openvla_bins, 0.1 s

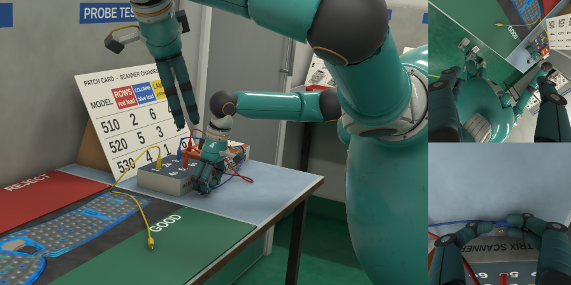R -17 123 1571, -18 93 33, -50 21 -84, 19, tips 0 -19 130, 12 18 130, -12 18 130. L -59 -89 974, 18 67 72, -23 -68 69, 126, tips 0 75 145, 12 -74 147, -12 -74 147. Base. Camera 542, 8 -96 -27

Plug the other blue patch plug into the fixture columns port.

132 129 126 128 128 128 41 128 128 128 128 128 128 128 128 128 128 128 128 128 128 128 255 128 128 128 128 128 128 128 128 128 128 128 128
